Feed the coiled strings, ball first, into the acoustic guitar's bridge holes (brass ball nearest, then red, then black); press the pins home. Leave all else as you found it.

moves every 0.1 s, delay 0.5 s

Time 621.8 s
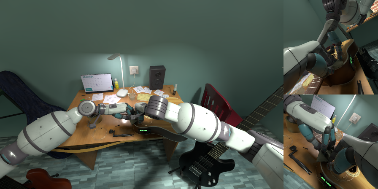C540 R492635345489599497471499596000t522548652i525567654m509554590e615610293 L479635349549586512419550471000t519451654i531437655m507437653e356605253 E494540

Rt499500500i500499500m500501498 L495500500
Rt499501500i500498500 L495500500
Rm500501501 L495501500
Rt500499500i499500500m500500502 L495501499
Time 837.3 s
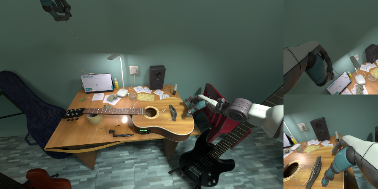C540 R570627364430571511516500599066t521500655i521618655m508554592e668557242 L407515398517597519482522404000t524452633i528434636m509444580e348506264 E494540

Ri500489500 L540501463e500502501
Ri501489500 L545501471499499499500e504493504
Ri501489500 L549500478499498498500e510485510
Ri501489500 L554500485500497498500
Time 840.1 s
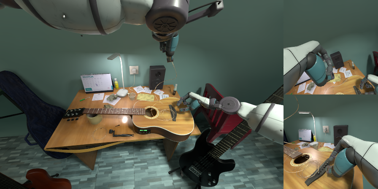C540 R560628367434575503473472592006t522537653i525572654m508554593e664572248 L524546358523593527509526404000t524452633i528434636m509444580e400491304 E494540

L500560500e506536513
L500560499e506537512
Re501499500 L501555499e507534510
L499541499
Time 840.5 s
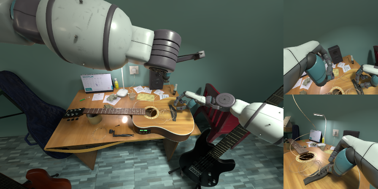C540 R554628368437577501454461580000t522542652i525570653m509555592e659583251 L524570358523593527510526404000t524452633i528434636m509444580e401504310 E494540

hold
hold
hold
L500500500
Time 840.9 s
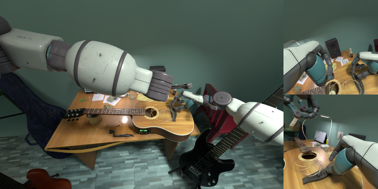C540 R553628369438578501447457574006t521539653i523577655m509555593e656588253 L524595358523593528510526404000t524452633i528434636m509444580e404519315 E494540

R500501501
hold
L500501501
L500501501
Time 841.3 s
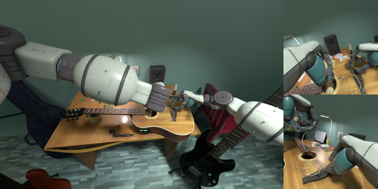C540 R552628369438578501447458574007t521539653i523577655m509555593e657587253 L524604358523593528510526404000t524452633i528434636m509444580e405524316 E494540

hold
hold
R499497497494503504500
R499493494489505508500
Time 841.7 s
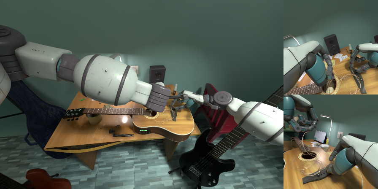C540 R552628369438578501447458574007t521539653i523577655m509555593e657587253 L524604358523593528510526404000t524452633i528434636m509444580e405524316 E494540

R498491493486507509500
R498490493485507509500 L500500500
R498490493485508510500
R498491493485508510500
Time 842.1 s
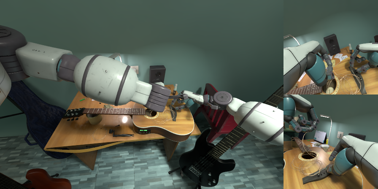C540 R552628369438578501447458574007t521539653i523577655m509555593e657587253 L524604358523593528510526404000t524452633i528434636m509444580e405524317 E494540

R498492492486508510500
R498491492486507510500
R498492492486507510500
R498491493485507509500
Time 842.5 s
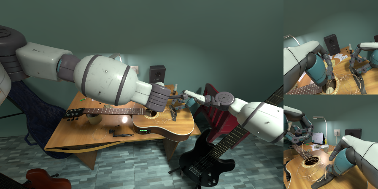C540 R551624366428569492460469586007t521539653i523577655m509555593e658584252 L524604358523593528510526404000t524452633i528434636m509444580e405524317 E494540

R497492492485508509500
R498491492485508509500
R497491491486507510500
R498492492486507510500
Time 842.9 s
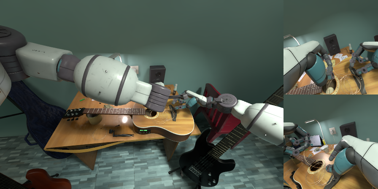C540 R550620363420558488472480594007t521539653i523577655m509555593e661580249 L524604358523593528510526404000t524452633i528434636m509444580e405524317 E494540

R497492491486507510500
R498492492485508509500
R497491491485507509500
R497491492486507510500
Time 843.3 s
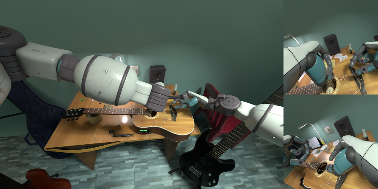C540 R549615359411543486485500599007t521539653i523577655m509555593e663574247 L524604358523593528510526404000t524452633i528434636m509444580e405524317 E494540

R496492491486507510500
R495493492486507509500
R491494493489506507500
R486498495493503504500
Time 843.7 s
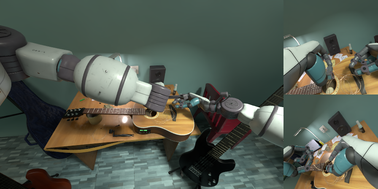C540 R548611356405528489494519598007t521539653i523577655m509555593e665569245 L524604358523593528510526404000t524452633i528434636m509444580e405524317 E494540

R480500497
R478501499e496502514
R484501500
R494500500500501500500
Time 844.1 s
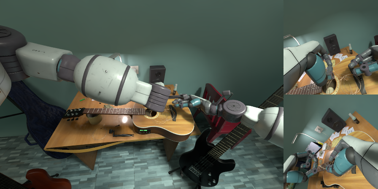C540 R546608353401513494500538593007t521539653i523577655m509555593e667563243 L524604358523593528510526404000t524452633i528434636m509444580e405524317 E494540

hold
hold
hold
hold
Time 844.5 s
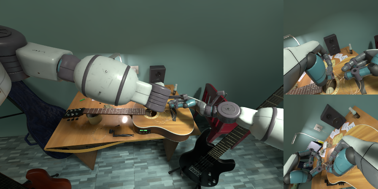C540 R538607352401511495500541591007t521539653i523577655m509555593e666564246 L524605358523593528510526404000t524452633i528434636m509444580e405525317 E494540

hold
R500501500
R500502500
hold
